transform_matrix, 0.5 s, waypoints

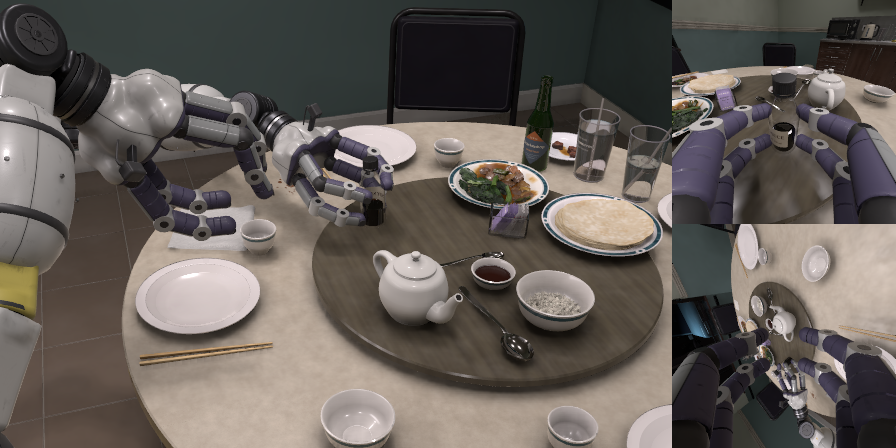R 753 -178 1115, 70 16 -69, -70 2 -71, 50, tips 29 -37 235, 29 38 234, -29 38 234, -29 -38 234. L 1001 192 864, 64 -72 -26, -74 -67 0, 38, tips 30 31 233, 29 -33 234, -29 -33 234, -29 32 234. Camera 776 -1160 1683, 10 84 -54, 99 -12 0
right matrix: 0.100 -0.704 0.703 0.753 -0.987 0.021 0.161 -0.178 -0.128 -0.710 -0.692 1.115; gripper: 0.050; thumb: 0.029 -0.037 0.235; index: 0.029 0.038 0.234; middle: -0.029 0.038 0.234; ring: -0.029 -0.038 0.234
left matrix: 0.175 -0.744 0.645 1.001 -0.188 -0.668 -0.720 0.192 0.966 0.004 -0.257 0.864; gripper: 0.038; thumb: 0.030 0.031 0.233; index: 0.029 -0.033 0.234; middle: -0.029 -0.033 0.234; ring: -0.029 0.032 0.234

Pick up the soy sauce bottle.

right matrix: -0.228 -0.765 0.603 0.775 -0.948 0.316 0.044 -0.146 -0.224 -0.561 -0.797 1.118; gripper: 0.049; index: 0.029 0.037 0.235; middle: -0.029 0.037 0.235; ring: -0.029 -0.038 0.235
left matrix: 0.176 -0.758 0.628 0.941 -0.205 -0.652 -0.730 0.124 0.963 0.000 -0.270 0.907; gripper: 0.023; thumb: 0.029 0.014 0.227; index: 0.029 -0.005 0.224; middle: -0.029 -0.006 0.224; ring: -0.029 0.004 0.223
